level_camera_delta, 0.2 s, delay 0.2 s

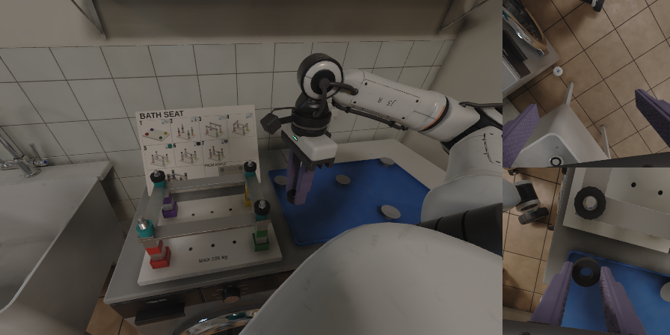R 106 332 338, -1 100 0, -29 0 96, 36. L -404 235 -28, 0 100 0, -27 0 -96, 128. Base. Head -46 37. Camera 521, 0 60 80, 100 0 0

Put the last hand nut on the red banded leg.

R428439483500471500466 L500500500 B500500500
